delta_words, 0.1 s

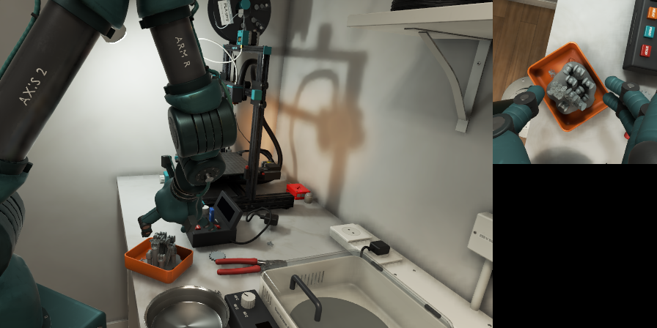R -146 387 706, -33 82 46, 82 0 58, 68, tips 0 -45 144, 35 98 134, 12 42 147, -12 41 147, -35 103 129. Camera 493, 3 30 95, 100 -9 0

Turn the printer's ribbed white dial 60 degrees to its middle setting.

R right 3 up 26 away 11 tipnear 4 cw 6 tipright 1 close 21t500512500i500505495m500488500r500488500l500500500
